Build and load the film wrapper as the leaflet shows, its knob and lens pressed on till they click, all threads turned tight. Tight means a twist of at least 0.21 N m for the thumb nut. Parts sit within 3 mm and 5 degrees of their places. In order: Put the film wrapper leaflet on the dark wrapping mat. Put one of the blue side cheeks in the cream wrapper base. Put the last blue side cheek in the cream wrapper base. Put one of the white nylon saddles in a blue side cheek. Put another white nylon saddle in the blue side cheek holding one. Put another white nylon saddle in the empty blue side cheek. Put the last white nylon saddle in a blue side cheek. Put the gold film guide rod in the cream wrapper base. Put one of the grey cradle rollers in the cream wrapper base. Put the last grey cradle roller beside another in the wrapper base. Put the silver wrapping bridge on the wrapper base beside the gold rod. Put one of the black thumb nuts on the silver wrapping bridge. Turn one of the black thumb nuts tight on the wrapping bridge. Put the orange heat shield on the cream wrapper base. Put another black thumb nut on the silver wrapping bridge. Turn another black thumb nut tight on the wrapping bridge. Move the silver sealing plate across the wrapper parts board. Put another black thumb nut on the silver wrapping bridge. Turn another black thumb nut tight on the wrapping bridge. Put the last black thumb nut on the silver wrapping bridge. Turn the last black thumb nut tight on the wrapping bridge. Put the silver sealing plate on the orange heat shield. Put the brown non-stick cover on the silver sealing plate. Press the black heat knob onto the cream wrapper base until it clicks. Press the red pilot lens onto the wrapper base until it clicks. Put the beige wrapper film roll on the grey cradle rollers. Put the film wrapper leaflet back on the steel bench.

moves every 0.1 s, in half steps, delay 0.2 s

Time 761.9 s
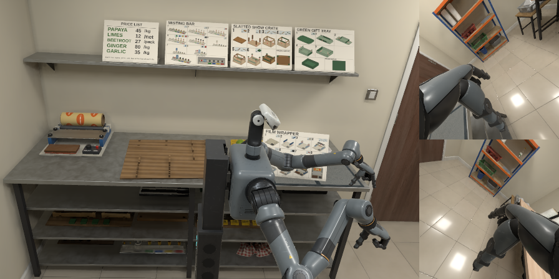C525 R675730506500600500600500503071t517487622i529606623m506544575r487540567e587727456 L710725614500600500400500496071t517513622i529395624m506456575r487460567e617722654

hold
hold
hold
R500498500 L500498500
R498490500e500490500 L498488500e500490500
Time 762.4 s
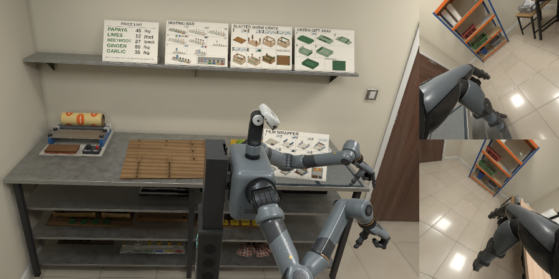C525 R674730506500600500600500503071t517487622i529606623m506544575r487540567e587727456 L710725614500600500400500496071t517513622i529395624m506456575r487460567e617722654

R500478500e500478500 L500478500e500478500
R500468500e500468500 L500468500e500468500
R500460500e500462500 L500462500e500462500
R500452500e502456500 L500454500e502456500
R500448500e504454500 L498448500e502454500
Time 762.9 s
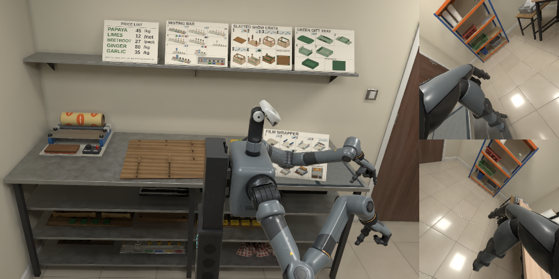C525 R674725506500600500600500503071t517487622i529606623m506544575r487540567e588723456 L710720614500600500400500496071t517513622i529395624m506456575r487460567e617717654

R498452500e504456500 L498450500e502456500
R498456500e502460500 L500456500e502458500
R500462500e500462500 L500462502e500462500
R500464500e498462500 L500464500e498462500
R500462500e498460500 L500462500e500460500
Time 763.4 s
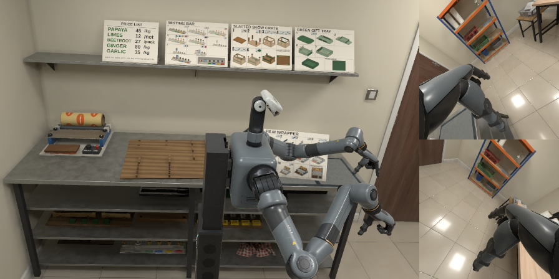C525 R674712506500600500600500503071t517487622i529606623m506544575r487540567e588711456 L710707614500600500400500496071t517513622i529395624m506456575r487460567e618705654

R500458502e502458500 L500458500e500460500
R500458500e502460500 L500458500e500460500
R500462500e500462500 L500462500e500462500
R500464500e498462500 L500464500e498462500
R500460500e498460500 L498460500e498460500
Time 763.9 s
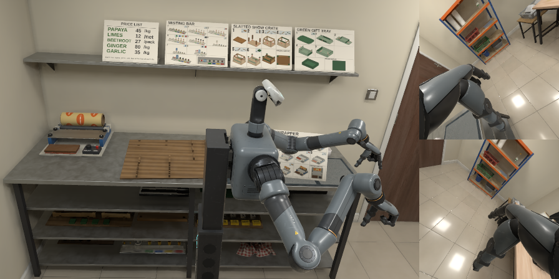C525 R674701506500600500600500503071t517487622i529606623m506544575r487540567e588700456 L710696614500600500400500496071t517513622i529395624m506456575r487460567e618694654

R498458500e500458500 L498458500e500458500
R498458500e500460500 L500456500e500458500
R500458500e500460500 L500458500e500458500
R500458500e500458500 L500460500e500460500
R500458500e500458500 L500460500e500460500
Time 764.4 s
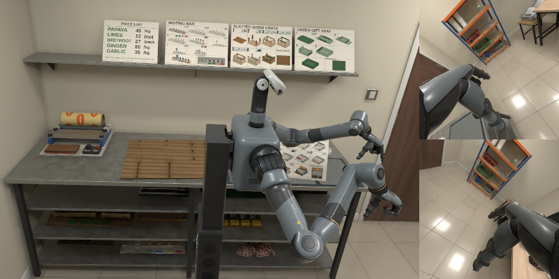C525 R674690506500600500600500503071t517487622i529606623m506544575r487540567e588689456 L710685614500600500400500496071t517513622i529395624m506456575r487460567e618683654

R500460500e500460500 L500460500e500460500
R500462500e500460500 L500460500e500460500
R500462500e500460500 L498462500e500462500
R500462500e498460500 L498462500e498462500
R500466500e496462500 L500466500e496462500
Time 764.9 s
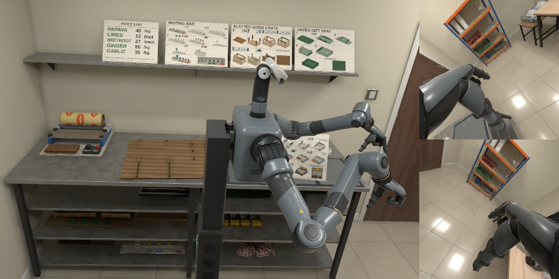C525 R674679506500600500600500503071t517487622i529606623m506544575r487540567e588678456 L710674614500600500400500496071t517513622i529395624m506456575r487460567e618672654

R498476500e494470500 L500476500e496470502
R498488500e496484500 L500488500e498484502
hold
hold
E501500
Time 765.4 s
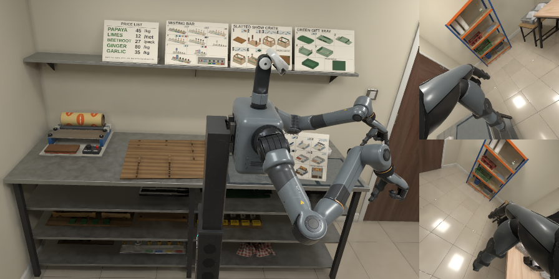C525 R674673506500600500600500503071t517487622i529606623m506544575r487540567e587670456 L710668614500600500400500496071t517513622i529395624m506456575r487460567e617664654

E516500
E544500
E578500
E607500
E621500
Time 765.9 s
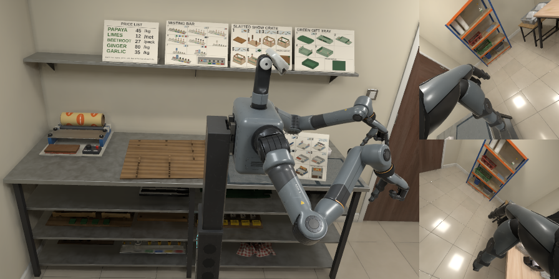C525 R674673506500600500600500503071t517487622i529606623m506544575r487540567e587670456 L710668614500600500400500496071t517513622i529395624m506456575r487460567e617664654

E617500
E595500
E561500
hold
hold
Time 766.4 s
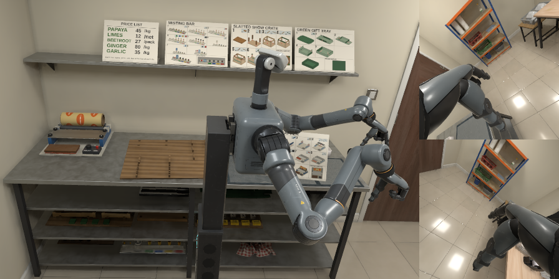C525 R674673506500600500600500503071t517487622i529606623m506544575r487540567e587670456 L710668614500600500400500496071t517513622i529395624m506456575r487460567e617664654

hold
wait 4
Lm500500503r500500501
Lm500496519r500501511
Li500499500m500475541r500492535
Lm500451544r497458552
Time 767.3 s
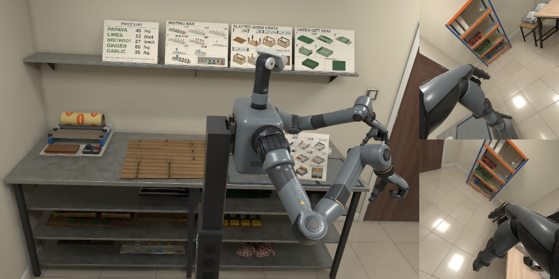C525 R674673506500600500600500503071t517487622i529606623m506544575r487540567e587670456 L710668614500600500400500496071t517513622i529395624m506456576r487460567e617664654

Lm500442529r496441543
Lm500464509r495446520
Lm500481500r498472502
Lm500492499r499486498
L499500501t500498501i500502501m500503500r500498499
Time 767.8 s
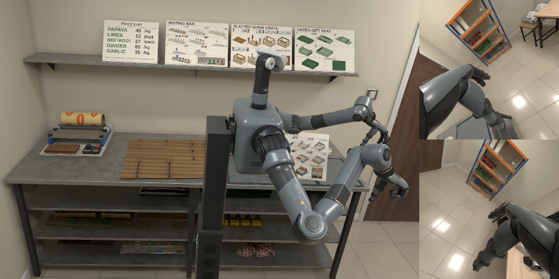C525 R674673506500600500600500503071t517487622i529606623m506544575r487540567e587670456 L710668614500600500400500496096t517513622i529395624m506401625r483408623e617664654

L493502516499496501500t500492502i499508501m500511500r501506499
L486506531499490501500t500488502i499511501m500512500r501510499
L477510553497484503500t499486501i499511500m500512500r501511500
R500498503 L467514571496478504500i499510499m500512500r501512500
L460516587494474506500t500495499i499510499m500512500r501512500
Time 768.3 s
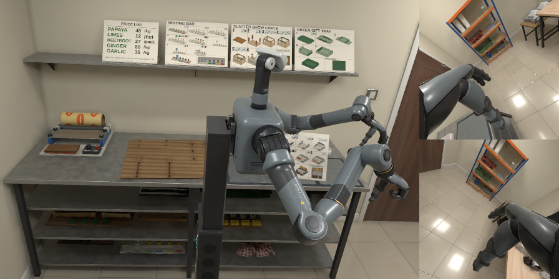C525 R674673505500600500600500503071t517487622i529606623m506544575r487540567e587670456 L709668617500600499400500493087t517508623i528403625m506405624r483404621e616665656

L456518597494472506500t500496499i499511500m500512500r501511500
L456518600496470507500t500491499i499512500m500505500r501510500
L455518598496470507500t500489500i499505500m500505500r500505500
L456520597496470507500t500490500i500505500m500504500r500504500
L458520598496470507500t500499500m500502500
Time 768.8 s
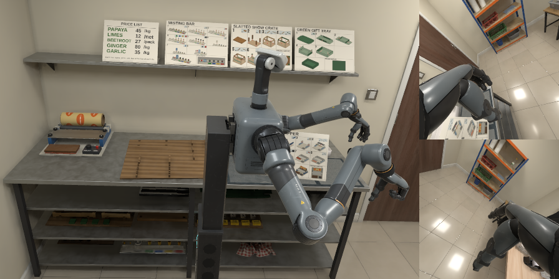C525 R674673506500600500600500503071t517487622i529606623m506544575r487540567e588670456 L699673641496600494405494469057t517494624i527420625m506421625r485421621e604670665

L458520598496470507500t501489499i499509499m500505499
L456520600494470506500t500497500i500501500m500501500
L455520598494470506500t500498500i500501500
L455518598496470507500t499500500i500497500e461498523
L455518598496470507500i500498500e464494523
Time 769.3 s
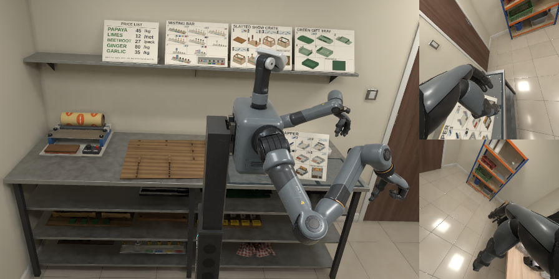C525 R674673506500600500600500503071t517487622i529606623m506544575r487540567e588670456 L687678668493599487418487444037t517481623i526428624m506426624r485425621e592674673

L456518600496470507500t500499500
L456520600496470507500
L456518600496470507500
L455520598494470506500
L456520597496470504500
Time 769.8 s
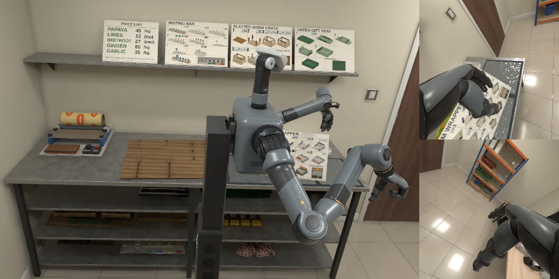C525 R674673506500600500600500503071t517487622i529606623m506544575r487540567e587670456 L675684695492597479438479424040t517482623i526425624m506425624r485425621e583673678

L455518598497470506500
L455518598496470507500
L455518598496470507500
L456518600497470506500
L458522598497470506500
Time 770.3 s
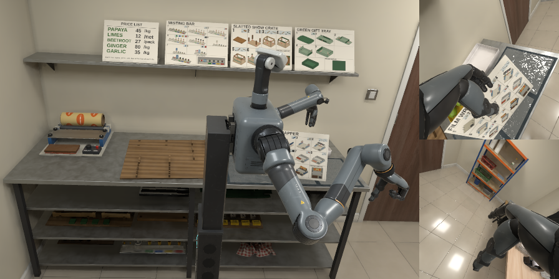C525 R674672506500600500600500503071t517487622i529606623m506544575r487540567e587670456 L663689722493596472463471412040t517482624i526425624m506425624r485425621e579670682

L458526593497472506500
L469538570497478503500
L480552544499486501500
L490548521501494501500
L497536506
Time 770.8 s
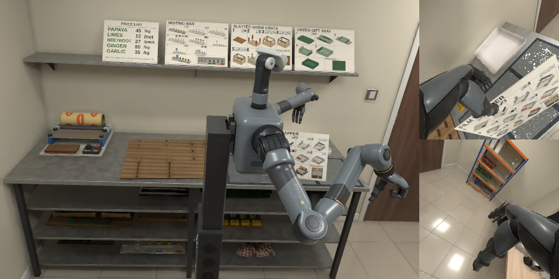C525 R674672506500600500600500503071t517487622i529606623m506544575r487540567e587670456 L653697746497594465488465407040t517482624i526425624m506425624r485425621e582663685

L500520500
R499500499
hold
hold
hold
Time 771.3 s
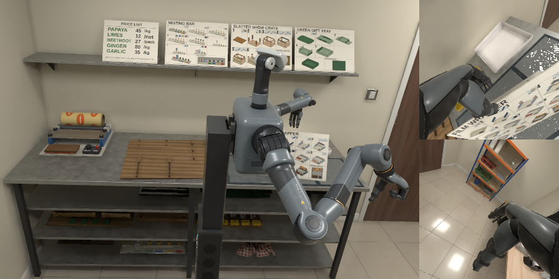C525 R674673506500600500600500503071t517487622i529606623m506544575r487540567e587670456 L652705749497594466491466407040t517482624i526425624m506425624r485425621e582664684

L501510493e493502502
L501522487
L498530484500498500500
L500534483
L501534482
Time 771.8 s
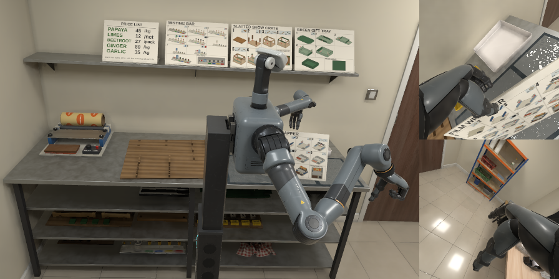C525 R674673506500600500600500503071t517487622i529606623m506544575r487540567e587670456 L652708748497594466491466406040t517482624i526425624m506425624r485425621e581665684

L500534483
L500528486
L500522489
L500512494
hold
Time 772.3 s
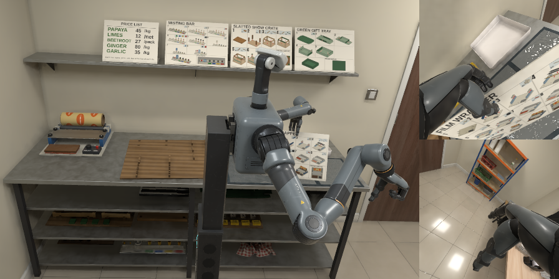C525 R674673506500600500600500503071t517487622i529606623m506544575r487540567e587670456 L652716743497594466492466406040t517482624i526425624m506425624r485425621e579670681

hold
Lt500495500i500504500m500505500r500505500
hold
Lt500495500i500504500m500505500r500505500
Lt500496500i500504500m500505500r500505500
Lt500496500i500504500m500505500r500505500
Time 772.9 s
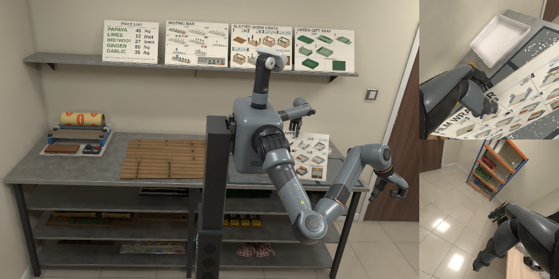C525 R674673506500600500600500503071t517487622i529606623m506544575r487540567e587670456 L652717743497594466492466406032t517478624i526428624m506429624r485429621e578671681

Lt500496500i500504500m500505500r500505500
Lt500496500i500504500m500505500r500505500
Lt500496500i500504500m500505500r500505500
Lt500496500i500504500m500505500r500505500
Lt500496500i500504500m500505500r500505500
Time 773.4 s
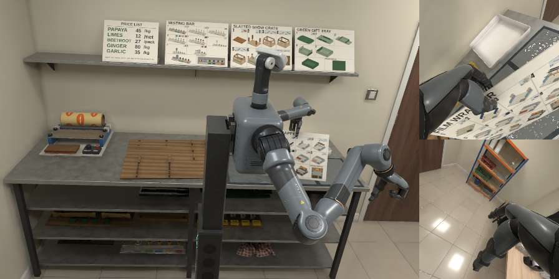C525 R674673506500600500600500503071t517487622i529606623m506544575r487540567e587670456 L652717743497594466492466406020t517472624i525434624m506437625r486436621e578671681

Lt500495500i500504500m500505500r500505500
Lt500495500i500504500m500505500r500506500
Lt500495500i500504500m500505500r500506500
Lt500499500i500505500m500505500r501506500
Lt500501500i500505500m500504500
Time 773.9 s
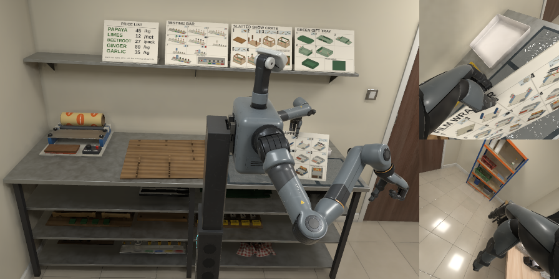C525 R674673506500600500600500503071t517487622i529606623m506544575r487540567e587670456 L652717743497594466492466406008t517466624i525440625m506444625r487444621e578671681

Li500505500
Li500505500r500501499
Lt501492498i500503499m500502499r500502499
Lt502479493i499508496m500505497r500503498
Lt504468486i499513492m500509495r500504498
